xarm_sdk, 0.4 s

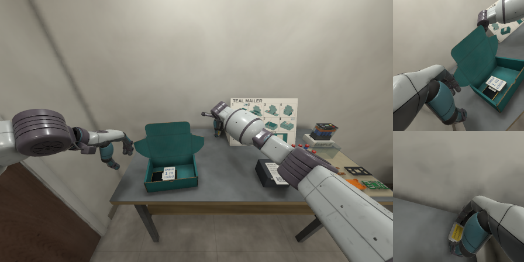R 1018 -155 20, 1 0 -100, 93 -36 1, 51, tips 21 18 153, 30 90 155, 6 89 154. L 607 295 177, 8 -2 -100, -97 22 -8, 50, tips 21 -23 153, 30 -93 155, 6 -93 155. Base. Head 0 34. Camera 238 0 559, 83 0 -56, 0 -100 0
right.set_servo_cartesian([1018.4, -155.4, 20.5, 179.3, 0.0, 68.6])
right.set_gripper_position(367)
right.move_thumb(21.0, 17.7, 153.2)
right.move_index(30.2, 89.6, 154.9)
right.move_middle(5.8, 89.3, 154.4)
left.set_servo_cartesian([607.2, 295.4, 176.7, -175.3, -0.1, -102.9])
left.set_gripper_position(356)
left.move_thumb(21.5, -22.9, 153.4)
left.move_index(29.8, -93.0, 154.6)
left.move_middle(5.8, -93.3, 154.6)
base.move(0.0, 0.0, 0.0)
head.move(-0.1, 34.4)

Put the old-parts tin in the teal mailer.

right.set_servo_cartesian([967.2, -145.8, 88.9, 178.8, 0.1, 70.1])
right.set_gripper_position(261)
right.move_thumb(22.0, 31.2, 152.0)
right.move_index(30.1, 82.1, 153.7)
right.move_middle(5.8, 85.6, 153.4)
left.set_servo_cartesian([608.0, 295.2, 176.3, -175.3, -0.1, -102.9])
left.set_gripper_position(355)
left.move_thumb(21.4, -22.2, 153.2)
left.move_index(29.8, -93.1, 154.6)
left.move_middle(6.2, -93.2, 154.3)
head.move(-0.2, 34.5)
